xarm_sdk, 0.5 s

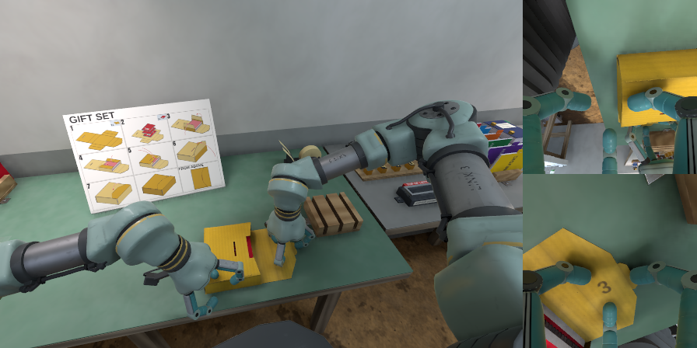R 415 -243 2, -1 -3 -100, -96 -29 2, 49, tips 0 -32 133, 29 17 132, -28 16 133. L 363 -59 49, -9 -42 -90, 97 18 -18, 47, tips 0 31 133, 28 -16 133, -28 -16 132. Base. Camera 103 -36 556, 72 -31 -62, -40 -92 0
right.set_servo_cartesian([415.4, -242.5, 1.7, 179.1, -1.4, -73.2])
right.set_gripper_position(293)
right.move_thumb(0.0, -32.0, 132.7)
right.move_index(29.0, 16.7, 132.5)
right.move_middle(-27.6, 15.8, 132.5)
left.set_servo_cartesian([363.0, -58.7, 48.9, -168.6, 23.2, 104.9])
left.set_gripper_position(283)
left.move_thumb(0.0, 30.7, 132.7)
left.move_index(27.9, -15.8, 132.8)
left.move_middle(-27.8, -16.2, 132.2)
base.move(0.0, 0.0, 0.0)

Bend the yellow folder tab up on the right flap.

right.set_servo_cartesian([416.0, -241.7, 0.4, 177.7, -3.8, -73.2])
right.set_gripper_position(203)
right.move_thumb(0.0, -33.1, 134.2)
right.move_index(21.1, 11.7, 128.5)
right.move_middle(-27.3, 16.0, 132.9)
left.set_servo_cartesian([361.8, -58.6, 44.9, -167.8, 23.1, 105.1])
left.set_gripper_position(288)
left.move_thumb(0.0, 32.0, 134.7)
left.move_index(27.3, -16.2, 132.3)
left.move_middle(-27.7, -15.6, 132.2)
base.move(0.1, 0.0, 0.0)
